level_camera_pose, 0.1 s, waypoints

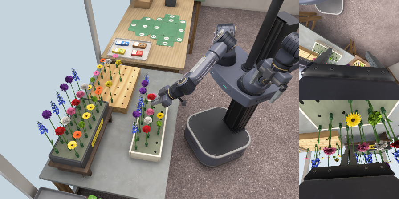R 26 922 785, -71 69 10, -17 -2 -99, 4. L 482 679 649, -17 98 -7, 37 0 -93, 110. Base. Camera 1914, 1 75 66, 100 -1 0
R507731446429569510483498401004 L620670412483598493537500407110 B500500500

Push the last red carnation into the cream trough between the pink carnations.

R506731446429569511484498401007 L620670412483598494537501407110
